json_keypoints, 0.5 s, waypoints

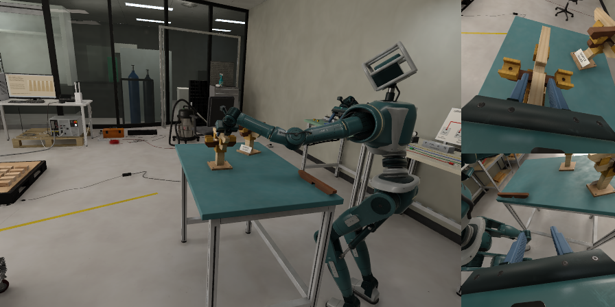R 373 -155 1049, -5 82 -58, 100 6 0, 50. L 608 576 997, 72 -31 -62, -40 -92 -1, 39. Base. Camera -472 1461 1325, 72 -63 -30, -65 -76 5
{"right": {"points": [378.9, -252.8, 1118.0, 338.7, -156.9, 1048.7, 408.3, -152.9, 1048.9]}, "left": {"points": [521.6, 612.9, 1071.8, 596.3, 548.8, 997.1, 619.8, 602.5, 997.6]}, "base": [0.0, 0.0, 0.000]}

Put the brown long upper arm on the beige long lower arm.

{"right": {"points": [378.8, -252.9, 1118.0, 338.5, -157.0, 1048.7, 408.1, -153.0, 1048.9]}, "left": {"points": [497.2, 623.3, 1122.6, 563.9, 540.5, 1048.3, 603.4, 630.8, 1048.4]}, "base": [-0.1, 0.1, 0.000]}
